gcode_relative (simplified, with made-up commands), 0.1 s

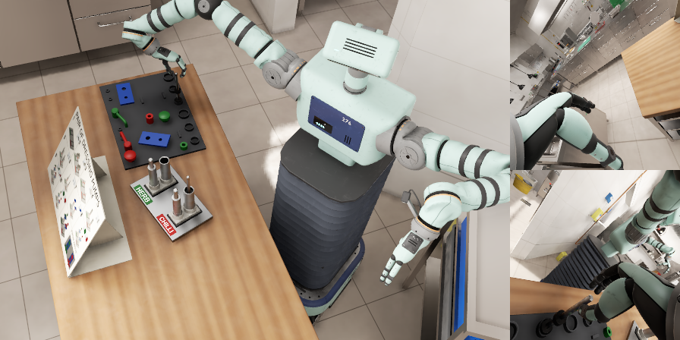R 135 -611 161, -8 22 -97, -34 91 23, 31, tips 13 18 105, 18 61 105, 3 61 105. L 417 374 366, 0 0 -100, -100 0 0, 81, tips 13 10 103, 18 -89 104, 3 -90 105. Base. Camera 1137 425 1544, -49 -33 -81, -62 78 6

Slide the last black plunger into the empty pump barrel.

T1 G91 G1 X0.1 Y-0.5 Z-12.2 A0.0 B0.0 C0.0 S22.8
T1 M100 (index) 0.0 -0.9 0.0
T1 M100 (middle) 0.0 -1.2 0.0
